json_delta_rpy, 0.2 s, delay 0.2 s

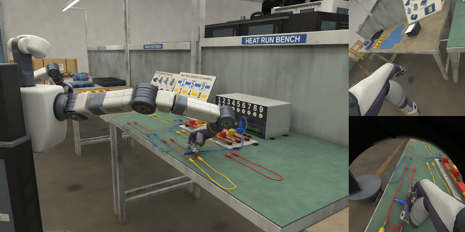R 88 -711 833, -24 40 -88, 87 50 0, 6, tips 17 32 106, 18 63 108, 6 43 74, -10 40 66, -21 39 59. L 582 128 945, 0 0 -100, -100 0 0, 96, tips 15 12 123, 21 -106 124, 4 -106 125, -13 -107 122, -28 -104 102. Base. Camera -1006 -824 1252, 96 16 -23, 16 -99 0

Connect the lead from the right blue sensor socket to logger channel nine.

{"right": {"position": {"x": 0.4, "y": 0.0, "z": -3.1}, "grip": 0.07}}
